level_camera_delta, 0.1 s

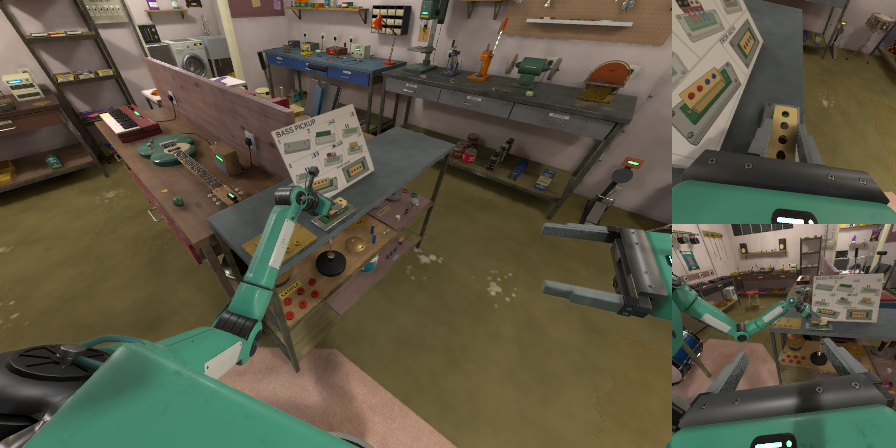R 329 289 243, -83 26 49, 48 -10 87, 110. L -6 531 687, 59 55 59, 71 1 -71, 35. Base. Camera 1445, 0 67 74, 100 0 0

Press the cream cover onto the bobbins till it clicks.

R500500500 L500502500500500500492 B500500500
